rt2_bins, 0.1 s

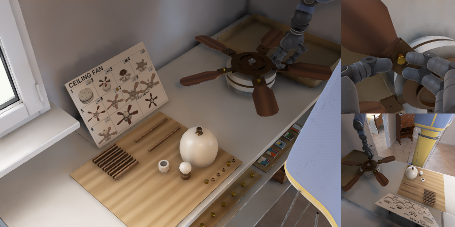R 764 -505 925, 15 4 -99, 10 99 6, 19, tips 0 -22 158, 15 22 160, -15 19 160. Base. Camera -250 747 1996, 64 -39 -66, -55 -84 -3

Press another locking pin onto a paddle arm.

0 128 128 128 128 128 128 220 128 128 128 128 128 128 128 128 128 128 128 128
